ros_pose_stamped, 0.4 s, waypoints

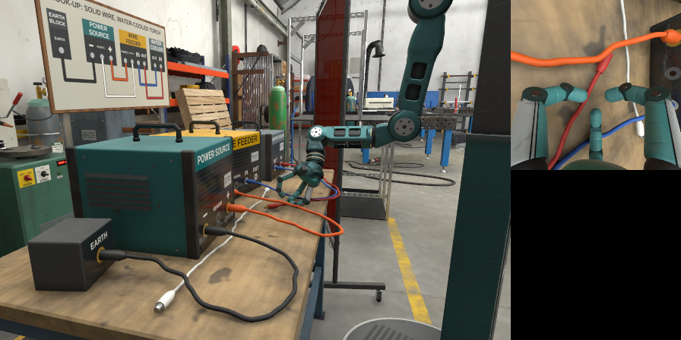R 396 224 10, 43 44 -79, 89 -33 31, 30, tips 0 -23 136, 20 12 136, -20 12 136. Base. Camera -214 1048 344, 66 -72 -22, -74 -67 -1
pose: {position: {x: 0.3964, y: 0.2244, z: 0.0100}, orientation: {x: -0.750, y: -0.576, z: -0.323, w: 0.044}}
gripper: {position: 0.0299}
thumb: {thumb_x: 0.0000, thumb_y: -0.0231, thumb_z: 0.1364}
index: {index_x: 0.0202, index_y: 0.0117, index_z: 0.1363}
middle: {middle_x: -0.0201, middle_y: 0.0116, middle_z: 0.1364}
base: {forward: 0.0000, left: 0.0000, turn_left: 0.000}

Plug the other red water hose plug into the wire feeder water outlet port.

pose: {position: {x: 0.3942, y: 0.2394, z: 0.0088}, orientation: {x: -0.726, y: -0.606, z: -0.321, w: 0.056}}
gripper: {position: 0.0341}
thumb: {thumb_x: 0.0000, thumb_y: -0.0247, thumb_z: 0.1361}
index: {index_x: 0.0219, index_y: 0.0125, index_z: 0.1363}
middle: {middle_x: -0.0214, middle_y: 0.0128, middle_z: 0.1362}
